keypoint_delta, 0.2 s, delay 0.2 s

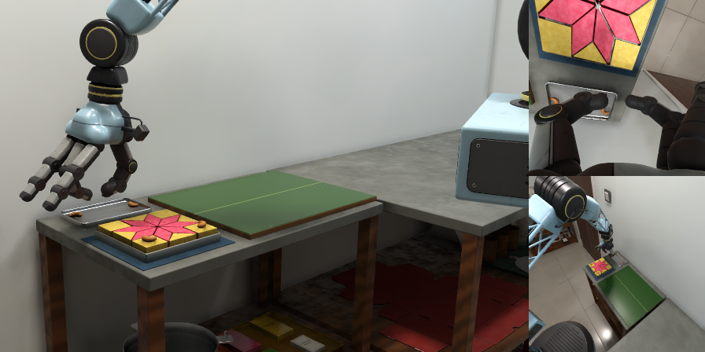R -300 325 1117, -12 99 -2, -56 -8 -82, 26, tips 0 -26 157, 30 125 157, 0 24 160, -30 125 157. Camera 1174, 1 24 97, 100 -2 0

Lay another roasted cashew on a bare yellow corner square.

R445519562501501497495499501t500500500i500500500m500500500r500500500
